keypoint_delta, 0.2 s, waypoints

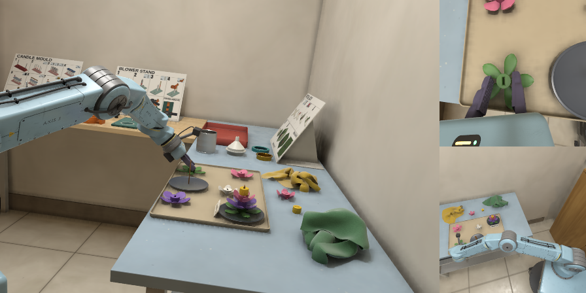R -51 359 1155, 70 71 11, 15 0 -99, 34. Base. Camera 389, 3 24 97, 99 -12 0

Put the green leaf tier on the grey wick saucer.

R500504500500500500500500500 B500500500
